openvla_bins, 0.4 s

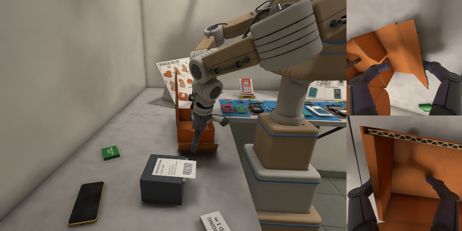R 96 25 974, -15 91 40, 7 41 -91, 90, tips 0 -52 146, 0 55 145. L 86 94 710, -5 75 66, -29 62 -73, 58, tips 0 38 136, 0 -36 136. Base. Camera 412, -1 -93 -38

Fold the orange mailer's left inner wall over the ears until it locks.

128 128 128 128 128 128 153 128 128 128 128 126 129 137 99 133 131 158 165 129 128 126 131 128 123 134 128 128 128
